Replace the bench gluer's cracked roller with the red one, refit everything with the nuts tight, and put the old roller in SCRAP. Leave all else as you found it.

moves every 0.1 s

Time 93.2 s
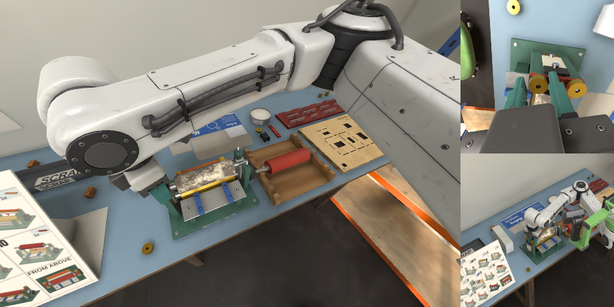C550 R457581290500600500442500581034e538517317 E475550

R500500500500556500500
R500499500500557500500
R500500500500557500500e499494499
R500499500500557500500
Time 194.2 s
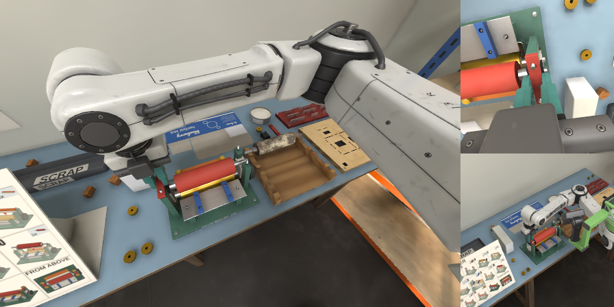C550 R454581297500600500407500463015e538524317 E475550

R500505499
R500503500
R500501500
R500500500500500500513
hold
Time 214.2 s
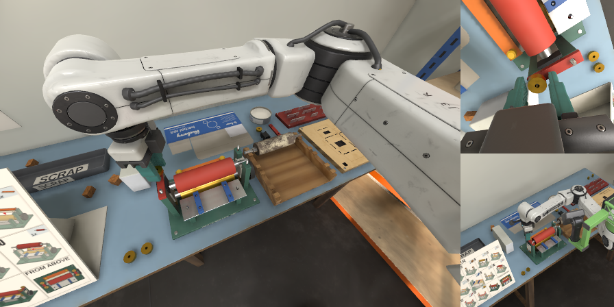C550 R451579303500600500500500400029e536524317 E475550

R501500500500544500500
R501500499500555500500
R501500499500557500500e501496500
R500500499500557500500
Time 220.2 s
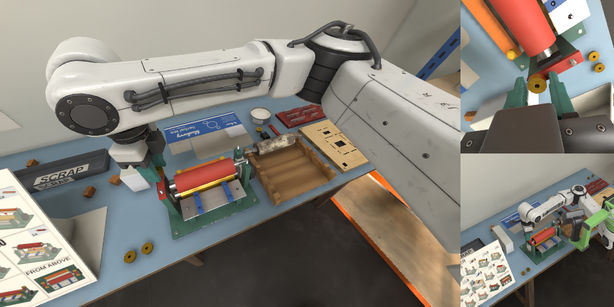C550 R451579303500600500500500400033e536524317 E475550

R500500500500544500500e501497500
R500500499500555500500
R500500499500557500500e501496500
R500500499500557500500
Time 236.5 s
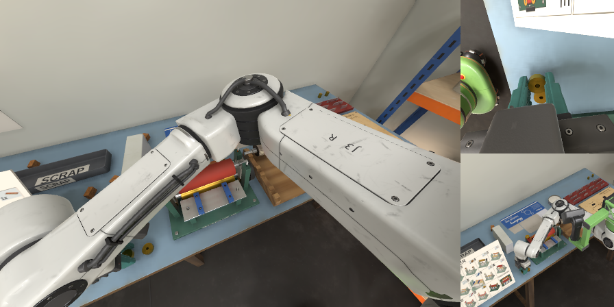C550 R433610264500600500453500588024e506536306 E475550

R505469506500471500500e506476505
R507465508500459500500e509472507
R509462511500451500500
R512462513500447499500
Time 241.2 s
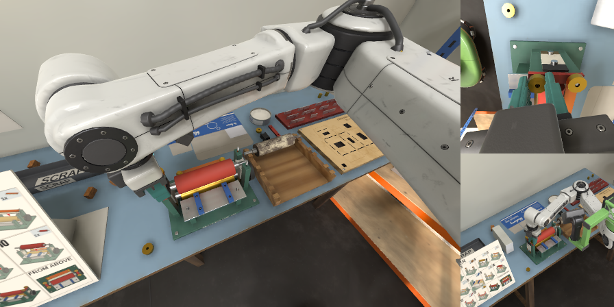C550 R457580290500600500452500588024e539517317 E475550

R500500499500556500500e499494499
R500500500500557500500
R500500500500557500500
R500500500500557500500e499494499
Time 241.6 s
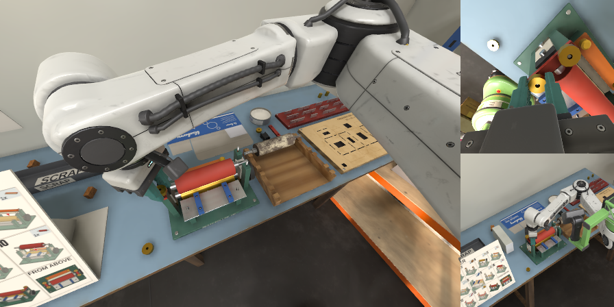C550 R457580290500600500533500595024e538515317 E475550

R500500500500557500500
R500500500500557500500e500493499
R500500500500557500500
R500500500500557500500e500493499
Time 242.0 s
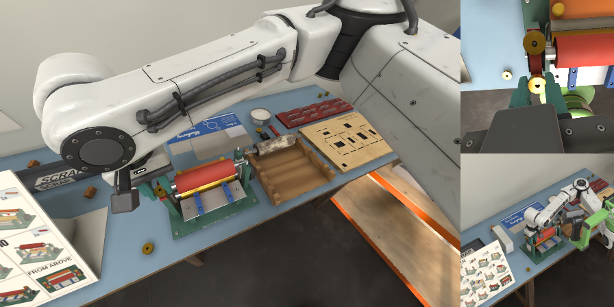C550 R457580290500600500592500539024e538513317 E475550

R500500500500557500510
R500500500500557500500e501492499
R500500500500553500500
R500500500500534500500
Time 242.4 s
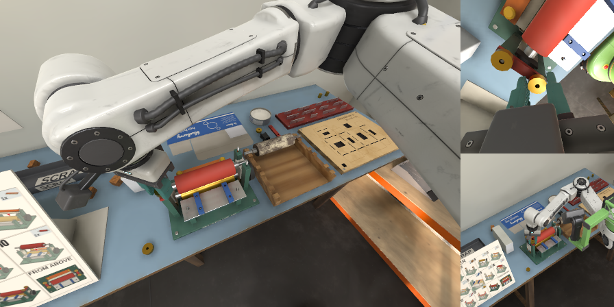C550 R457580290500600500592500460032e538510316 E475550

hold
hold
hold
hold
hold
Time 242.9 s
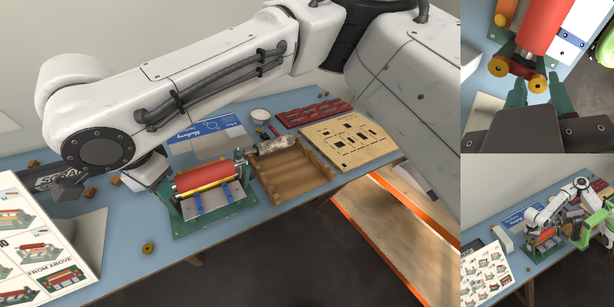C550 R457580290500600500587500450034e538510316 E475550

R500499500500477500500e500500500
R500499500500454500500
R500500499500445500500
R500500499500444500500e500506501
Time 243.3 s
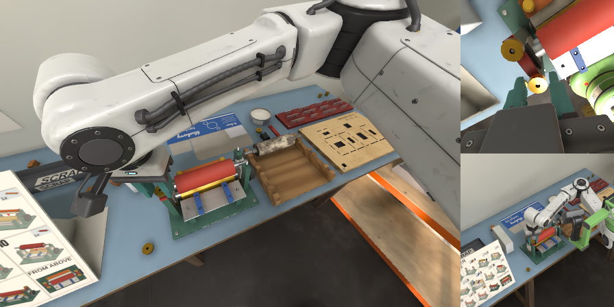C550 R457580290500600500599500511034e538512316 E475550

R500500500500443500500
R500500500500443500500
R500500500500444500500e500506501
R500499500500444500500
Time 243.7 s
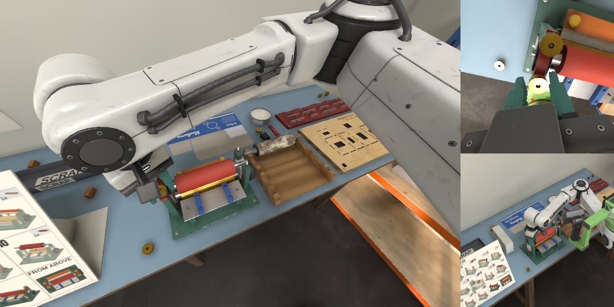C550 R457580290500600500559500581034e538515317 E475550

R500499500500444500500e501504501
R500500500500444500500
R501500500500443500500e499504500
R501500500500443500500
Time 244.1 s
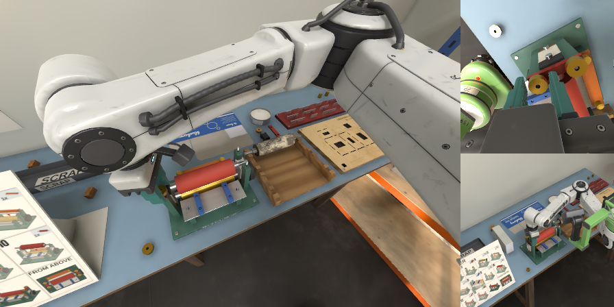C550 R457580290500600500480500598034e538517317 E475550

R500499500500444500500e499503500
R500500500500444500500
R500500500500443500500
R500500499500443500500e499503500
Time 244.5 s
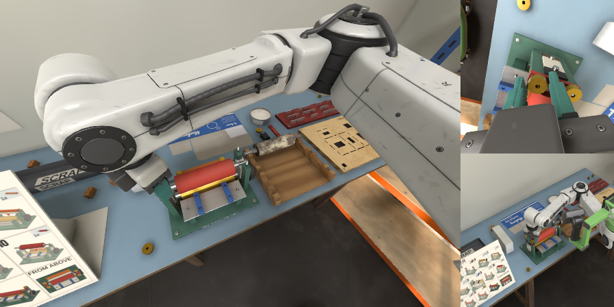C550 R457580290500600500414500551034e538519317 E475550

R500499499500444500500
R500499500500444500500
R500500500500444500500e502504501
R500500500500443500500
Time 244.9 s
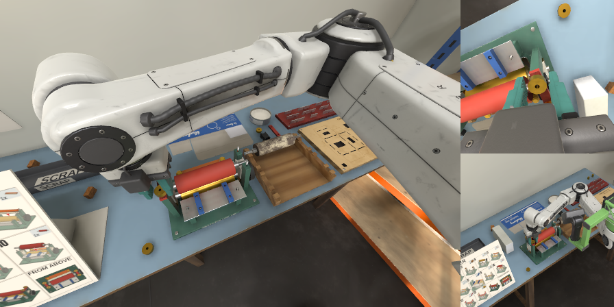C550 R457580290500600500404500472034e538521317 E475550

R500500500500443500500e499503500
R500500500500444500500
R500499500500444500500e500502500
R500499500500443500500
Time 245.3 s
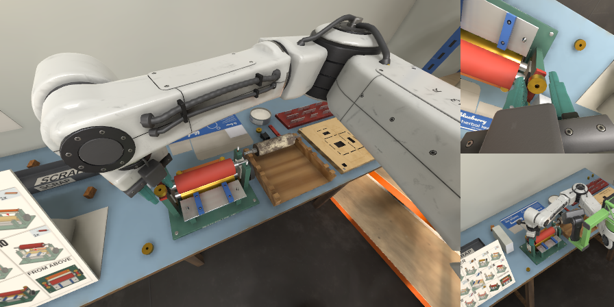C550 R457579290500600500456500410034e538522317 E475550

R500499500500443500500e500502500
R500500499500447500466
R501500500500466500500
R501500500500490500500
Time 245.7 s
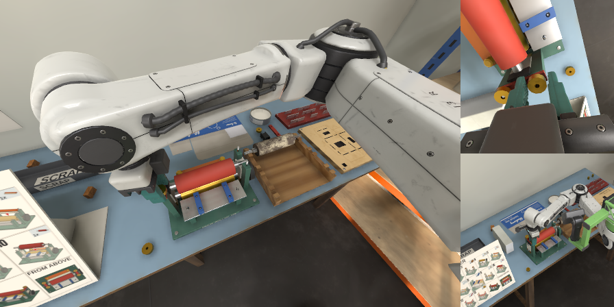C550 R457579290500600500516500401027e538523317 E475550

R500500500500520500500e500497500
R500500499500543500500
R500500499500554500500e500497500
R500500499500557500500
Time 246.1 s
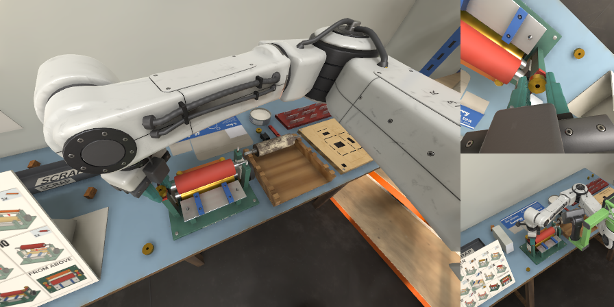C550 R457580290500600500456500410026e538523318 E475550

R500500499500557501500e502494500
R500500499500557501500
R500500500500557500500
R500500499500557500500e500498500
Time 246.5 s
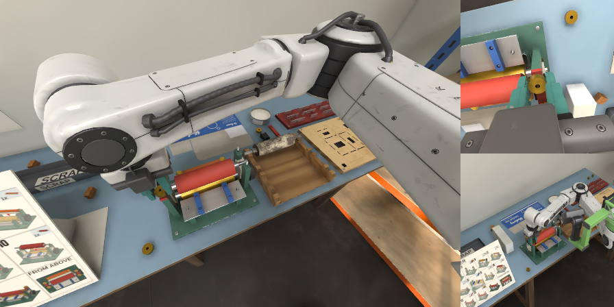C550 R457580290500600500404500473026e538521317 E475550

R500500499500557500500
R500500499500557500500e501495500
R500500499500557500500
R500500499500557500500e502493500
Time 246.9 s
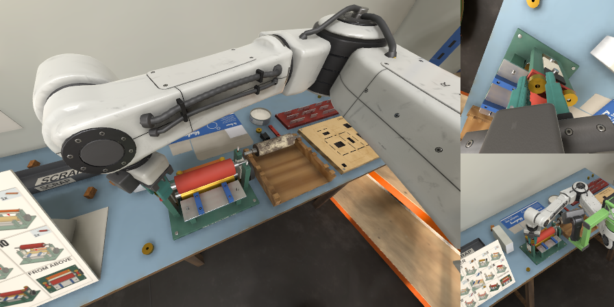C550 R457580290500600500415500553026e538520317 E475550

R500500499500557501500
R500500499500556500500
R500500499500556500500e501496500
R500500499500557501500
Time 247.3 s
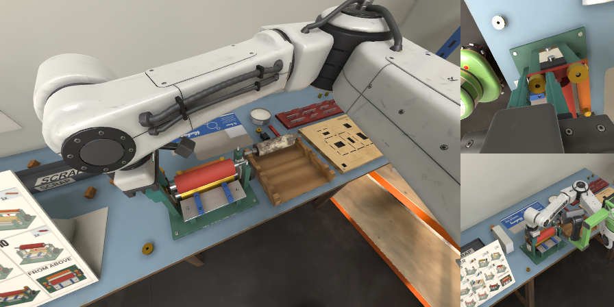C550 R457580290500600500482500598026e538518317 E475550

R500500499500557500500e499493499
R500500499500557500500
R500500499500557500500e500493499
R500500499500557500500
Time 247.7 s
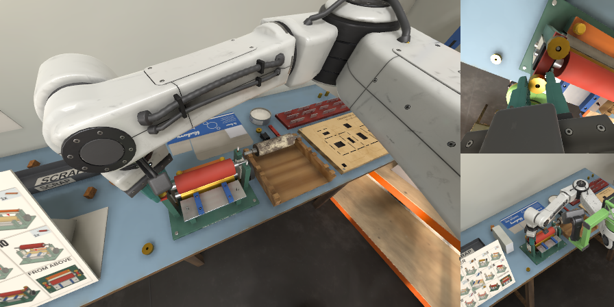C550 R457580290500600500561500579026e538515317 E475550

R500500499500557500500
R500500499500557500500e500493499
R500500499500557500500
R500500499500556500510
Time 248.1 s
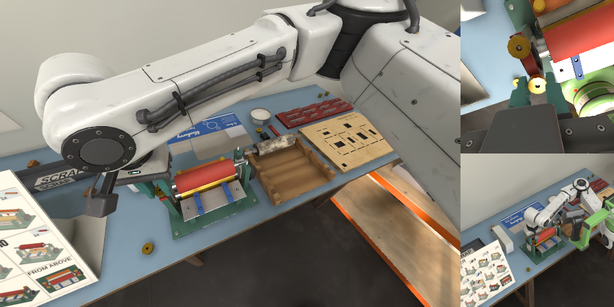C550 R457580290500600500600500507026e538512316 E475550

R500500499500556500508e500493499
R500500499500553500500
R500500500500534500500
R500500500500513500500
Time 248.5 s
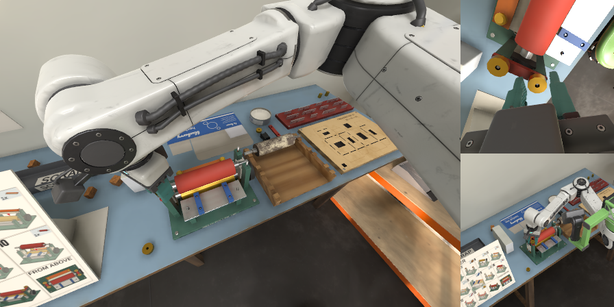C550 R457580290500600500586500449034e538510316 E475550

hold
hold
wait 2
R500500500500477500500e500500500
R500500500500454500500
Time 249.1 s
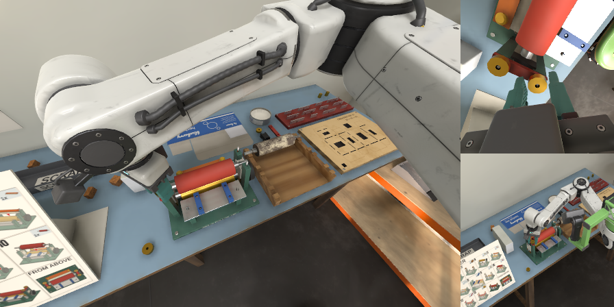C550 R457580290500600500592500460034e538510316 E475550

R500499500500444500500
R500499500500443500500e500506501
R500500500500443500500
R500500500500444500500e501504501
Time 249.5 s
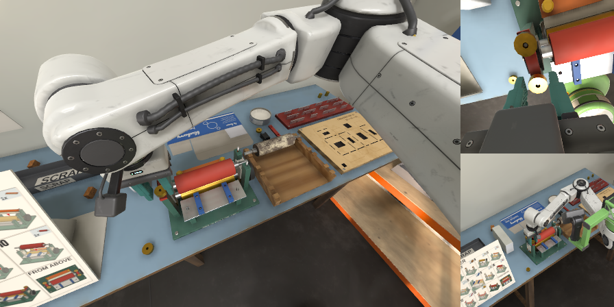C550 R457580290500600500591500540034e538514317 E475550

R500500500500444500500
R500499500500443500500
R500500500500443500500e501506501
R501500500500443500500
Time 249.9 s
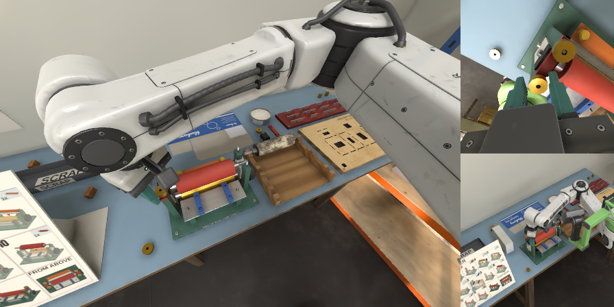C550 R456580290500600500532500595034e538516317 E475550

R501500500500444500500e499503500
R500500500500444500500
R500499500500443500500e499503500
R500500499500443500500
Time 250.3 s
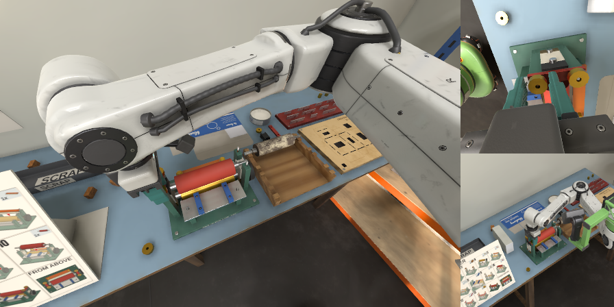C550 R457580290500600499451501587034e538518317 E475550

R500500499500443500500e499503500
R500500500500443500500
R500499500500444500500
R500499500500444500500e499503500
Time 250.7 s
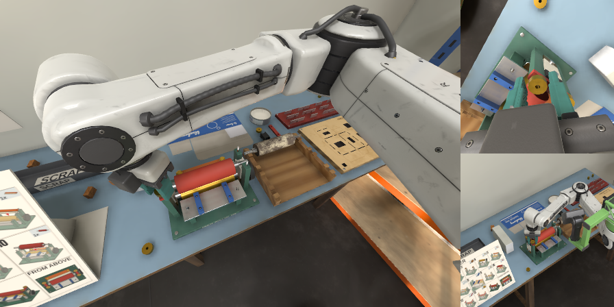C550 R457580290500600500403501523034e538520317 E475550

R500500500500443501500
R500500500500443501500e500502500
R500500500500444500500
R500499500501444500500
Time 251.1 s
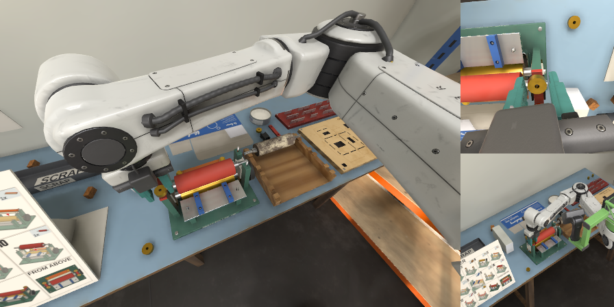C550 R457580290500600500418500443034e538521317 E475550

R501500500500443500500e499505500
R500499500500443500500
R500500500500443500500e500501500
R500500499500447500466
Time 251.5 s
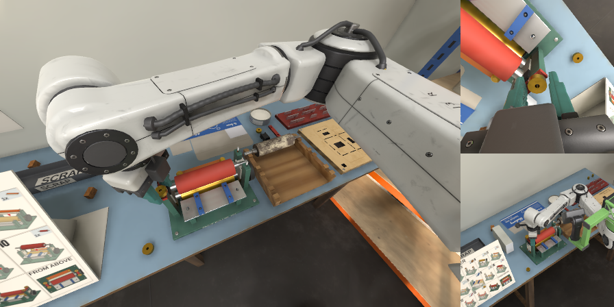C550 R457580290500600500487500401034e538523318 E475550

R500499500500466500500
R500499500500489500500
R500500500500519500500
R500500500500544500500e500497500
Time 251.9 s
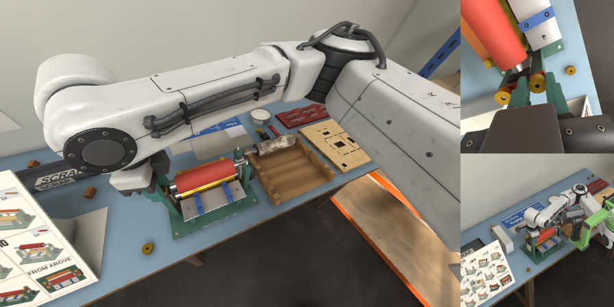C550 R457580290500600500505500400025e538524318 E475550

R500500499500555500500
R500500499500557500500e501494500
R500500499500557500500
R500500499500557500500
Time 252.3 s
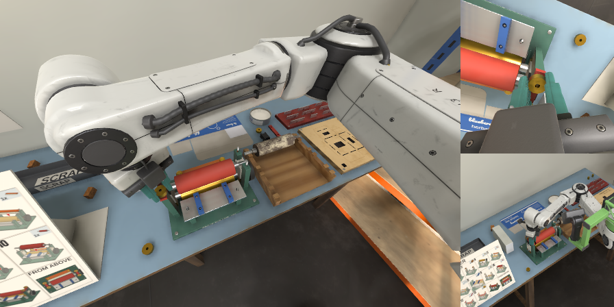C550 R457580290500600500430500428024e538522317 E475550

R500500499500557500500e501495500
R500500499500557500500
R500500499500556500500
R500500499500556500500e501496500
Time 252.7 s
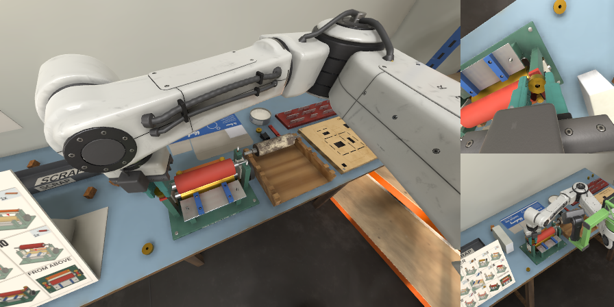C550 R457580290500600500400500503024e538521317 E475550

R500500499500557500500
R500500499500557500500e501496500
R500500499500557500500
R500500499500557500500e498495499
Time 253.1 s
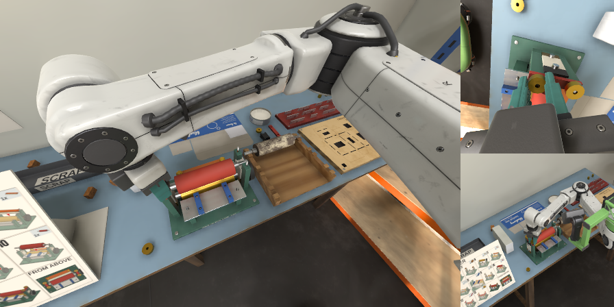C550 R457580290500600500435500576024e538519317 E475550

R500500499500557500500
R499500499500557500500e498494499
R499500499500557500500
R499500499500557500500e499493499
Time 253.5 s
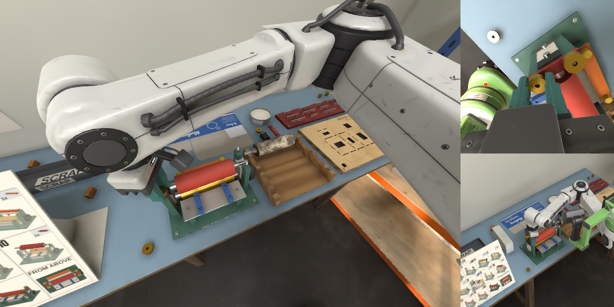C550 R457580290500600500513500599024e538517317 E475550

R499500499500556500500
R500500500500556500500
R500501500500557500500e499493499
R500501500500557500500
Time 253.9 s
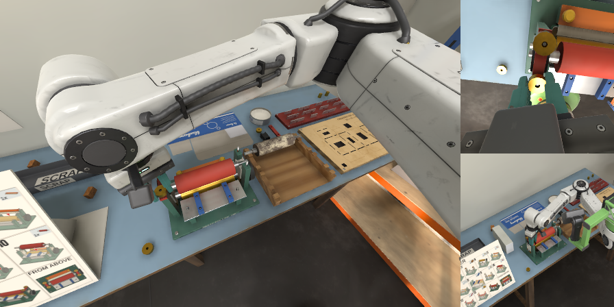C550 R457580290500600500582500557024e538514317 E475550

R499501500500557500500
R499501500500557500510e499495499
R500501500500557500500
R500501500500553500500e498492498
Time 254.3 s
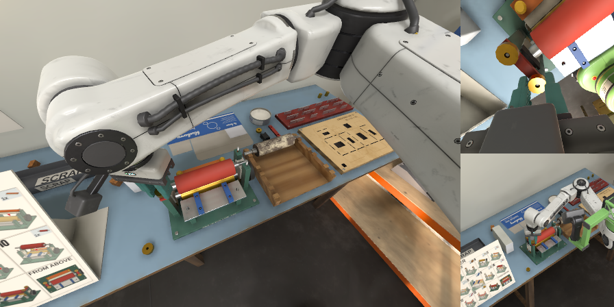C550 R457580290500600500597500477024e538512316 E475550

R500501500500534500500
R500501500500513500500
hold
hold
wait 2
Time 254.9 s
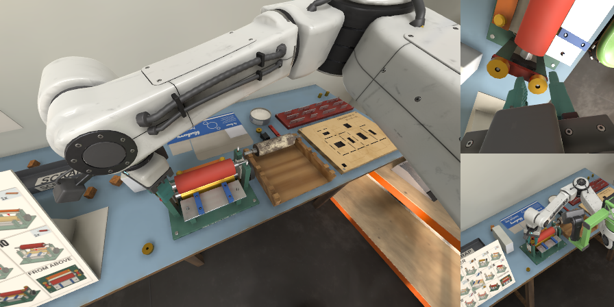C550 R457581290500600500586500449034e538511316 E475550

R500499500500477500500
R500499500500454500500
R500499500500444500500e500506501
R500499500500443500500
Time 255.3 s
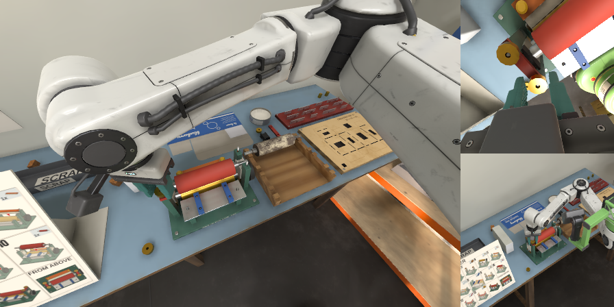C550 R457580290500600500600500500034e538513316 E475550

R500500499500443500500e501504501
R500500500500444500500
R500499500500444500500
R500500500500443500500e501506501
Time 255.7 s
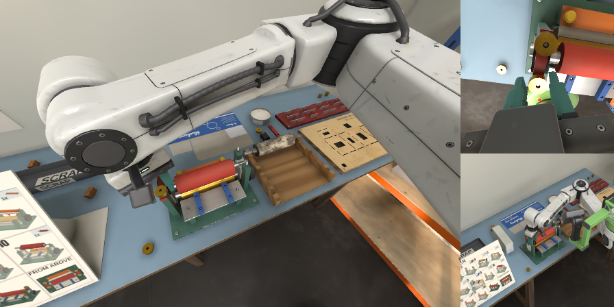C550 R457580290500600500567500574034e538516317 E475550

R500500500500443500500
R501500500500444500500e499503500
R501500500500444500500
R500499499500443500500
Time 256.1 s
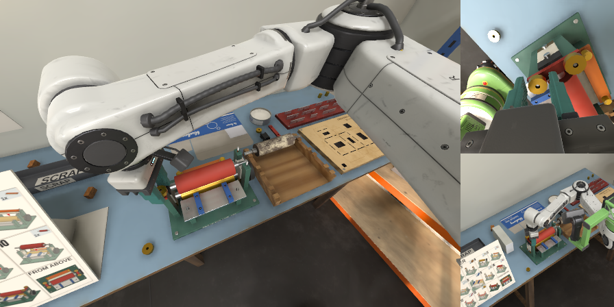C550 R457581290500600500491500600034e538518317 E475550

R500499499500443500500e499503500
R500499500500443500500
R500500500500444500500e499502500
R500500500500444500500
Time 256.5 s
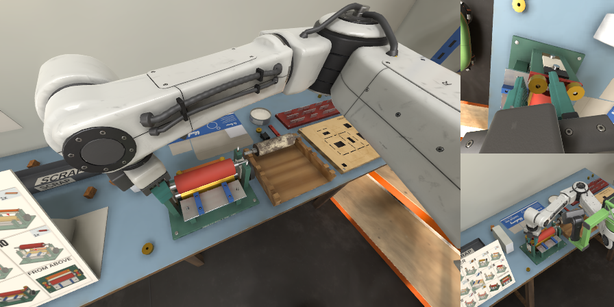C550 R457580290500600499420501560034e538519317 E475550

R500499500500443501500
R500499500500443501500e500503500
R500500500501444500500
R500500500501444500500
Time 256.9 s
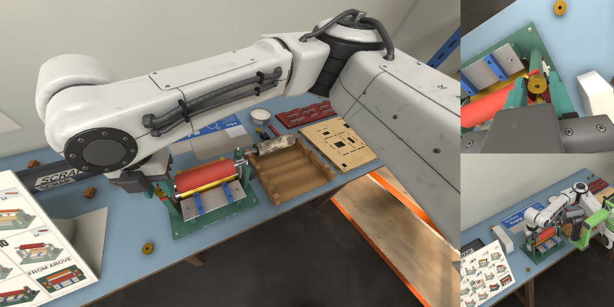C550 R457580290500600500402500481034e538521317 E475550

R500500500500443500500e499504500
R500500500500443500500
R500499500500443500500e500501500
R500499499500444500500
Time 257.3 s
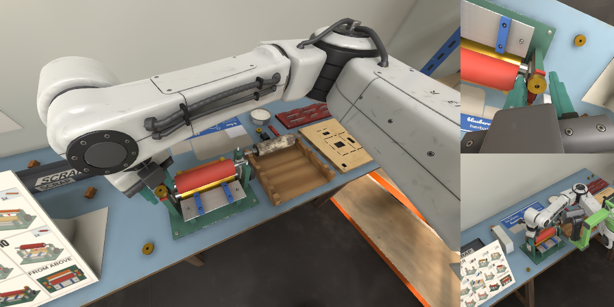C550 R457580290500600500448500415034e538523317 E475550

R500499500500444500500
R500500500500447500466e500501500
R501500500500465500500
R501500500500489500500
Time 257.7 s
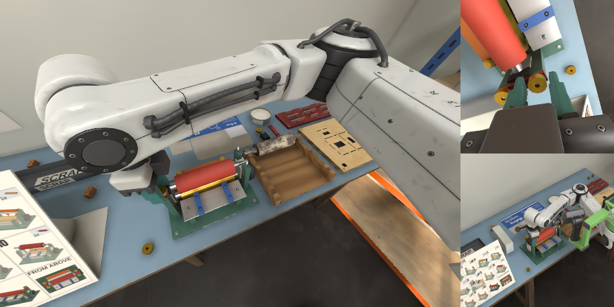C550 R457580290500600500515500401034e538523318 E475550

R500500500500520500500
R500499500500544500500
R500499499500555500500e500497500
R500499499500557500500
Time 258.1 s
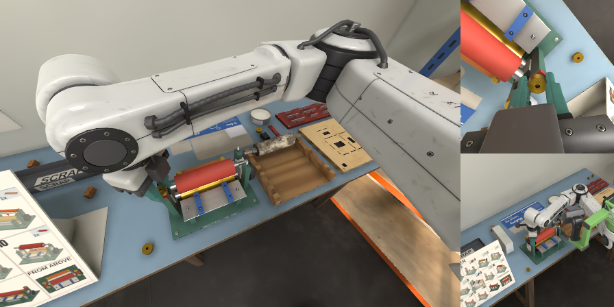C550 R457580290500600500466500406025e538523318 E475550

R500499499500557500500e501494500
R500499499500556500500
R500499499500556500500
R500499499500557500500e501494500
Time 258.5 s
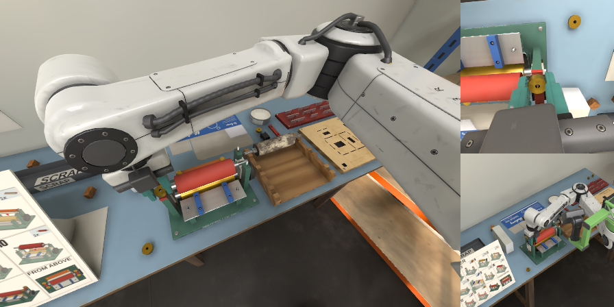C550 R457580290500600500407500462025e538522317 E475550

R500500499500557500500
R500500499500557500500
R500500499500557500500e501495500
R500500499500557500500
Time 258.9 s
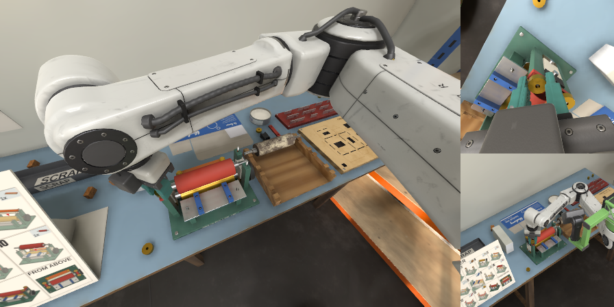C550 R457580290500600500410500543025e538520317 E475550

R500500499500557500500
R500500499500557501500e502496500
R500500499500557501500
R500500499500556500500e499493499
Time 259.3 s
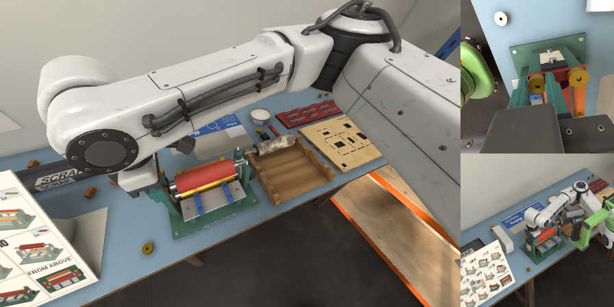C550 R457580290500600500472500596025e539518317 E475550

R500500499500556500500
R500500499500557500500
R500500499500557500500e499493499
R500500499500557500500
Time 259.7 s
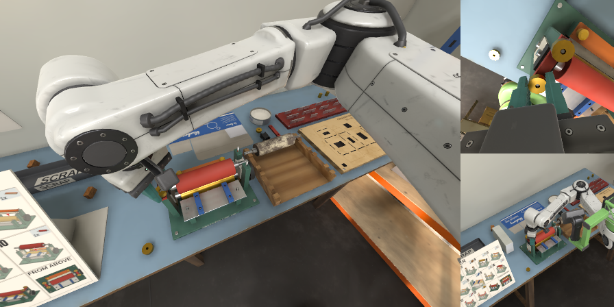C550 R457580290500600500552500585025e538516317 E475550

R500500499500557500500
R500500499500557500500e499494499
R500500499500557500500
R500500499500557500510
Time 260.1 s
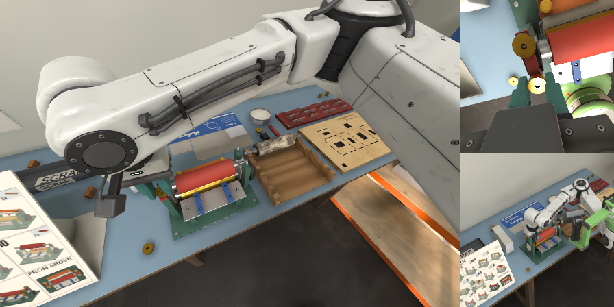C550 R457581290500600500598500518025e538513317 E475550

R500500499500557500509e500493499
R500500499500553500500
R500499500500533500500
R500499501500512500500
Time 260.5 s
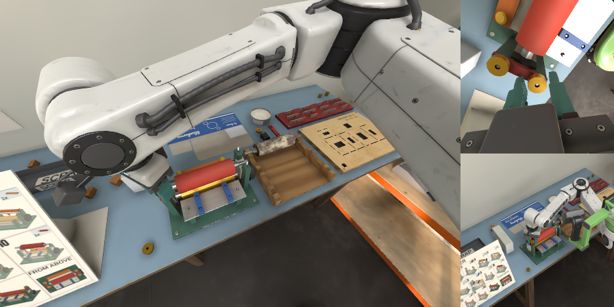C550 R457581290500600500587500451034e538511316 E475550

hold
hold
hold
hold
R500500499500478500500e500500500
